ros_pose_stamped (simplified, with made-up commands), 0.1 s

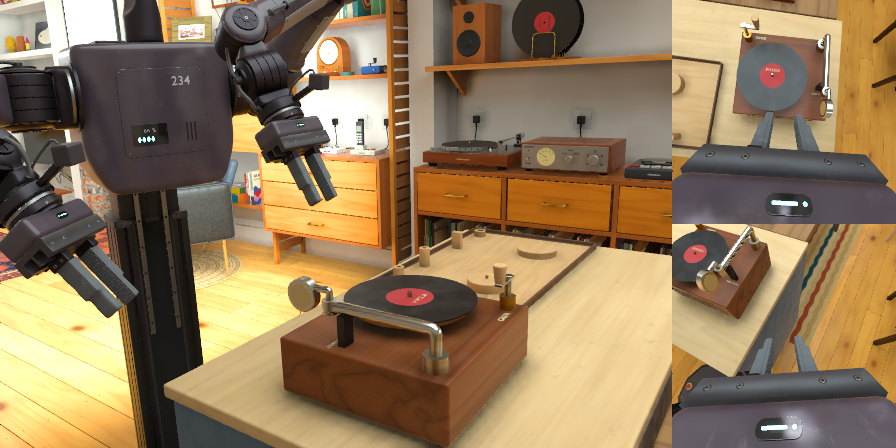R 579 -213 970, 41 49 -77, 77 -64 0, 30. L 484 118 1028, 47 18 -87, 37 -93 0, 30. Base. Camera 1249 -333 1202, -82 51 -24, 54 84 -5
right_pose: {position: {x: 0.5790, y: -0.2128, z: 0.9703}, orientation: {x: -0.852, y: -0.397, z: -0.308, w: 0.145}}
right_gripper: {position: 0.0296}
left_pose: {position: {x: 0.4836, y: 0.1180, z: 1.0280}, orientation: {x: -0.949, y: -0.181, z: -0.254, w: 0.047}}
left_gripper: {position: 0.0299}
base: {forward: 0.0000, left: 0.0000, turn_left: 0.000}

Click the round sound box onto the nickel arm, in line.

finished: true
